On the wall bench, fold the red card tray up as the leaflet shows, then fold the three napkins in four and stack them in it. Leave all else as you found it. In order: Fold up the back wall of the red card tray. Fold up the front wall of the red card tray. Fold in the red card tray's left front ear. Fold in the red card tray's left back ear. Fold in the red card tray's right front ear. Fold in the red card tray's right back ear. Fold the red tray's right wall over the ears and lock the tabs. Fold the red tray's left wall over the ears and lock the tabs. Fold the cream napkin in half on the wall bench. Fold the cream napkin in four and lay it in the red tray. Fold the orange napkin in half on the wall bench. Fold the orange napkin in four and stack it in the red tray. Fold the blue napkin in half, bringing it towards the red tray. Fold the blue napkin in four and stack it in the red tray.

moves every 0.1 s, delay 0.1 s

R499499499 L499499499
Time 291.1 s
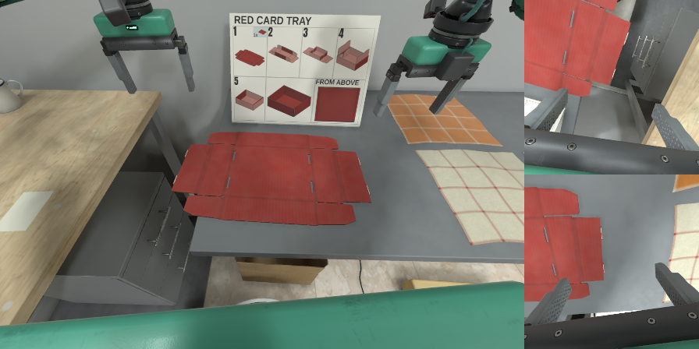C550 R575561344500600500600500509110e646521287 L448555353500600500400500491110e377516296 E496550

hold
L500500499
Re500498501 Le500499502
R500500499e500496501 Le499497502
Re501494501 Le499495502
Re501494502 Le499495502
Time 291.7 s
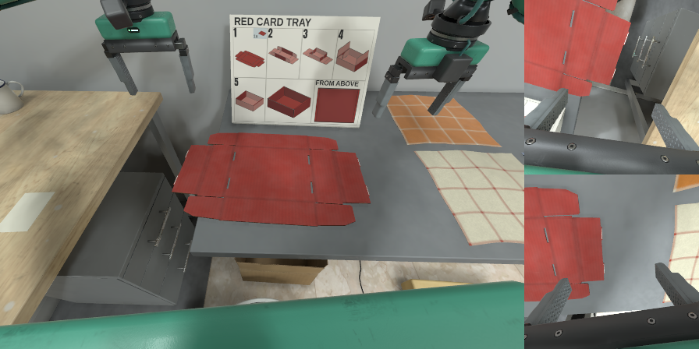C550 R575563344500600500600500509110e647522287 L449557353500600500400500491110e376516297 E496550

Re501493502 Le498494502
Re501492502 Le498494502
Re501490502 Le498492502
Re501489502 Le498491502
